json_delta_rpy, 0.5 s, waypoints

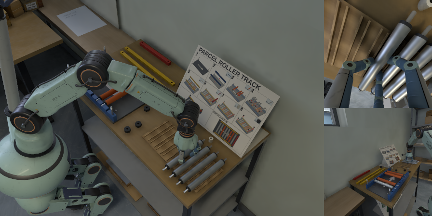R 468 -326 24, 0 1 -100, 25 -97 -1, 34, tips 0 -18 146, 23 17 147, -23 17 146. Base. Camera 83 -930 1108, 28 60 -75, 90 -43 0

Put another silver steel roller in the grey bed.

{"arm": {"position": {"x": -3.9, "y": 12.0, "z": 26.3}, "rotation": {"roll": -0.2, "pitch": 0.0, "yaw": 0.0}, "grip": 0.13, "thumb": {"thumb_x": 0.0, "thumb_y": 17.5, "thumb_z": -8.4}, "index": {"index_x": -3.2, "index_y": -16.5, "index_z": -2.6}, "middle": {"middle_x": 1.5, "middle_y": -16.5, "middle_z": -1.5}}, "base": {"forward": -0.1, "left": -0.1, "turn_left": 0.0}}
